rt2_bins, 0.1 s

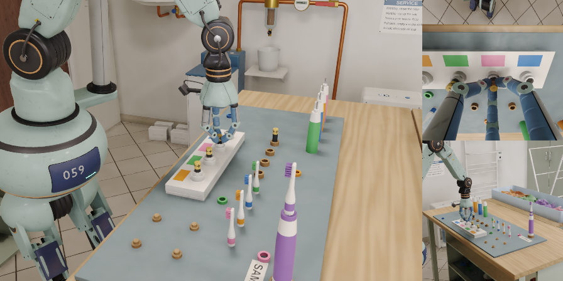R 349 236 71, 1 2 -100, 16 99 2, 8, tips 0 -11 146, 12 7 146, -10 6 146. Base. Camera 910 -455 486, -58 69 -43, 76 65 0

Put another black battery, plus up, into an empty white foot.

0 128 128 130 128 128 128 235 128 126 128 129 129 128 127 129 128 128 128 128
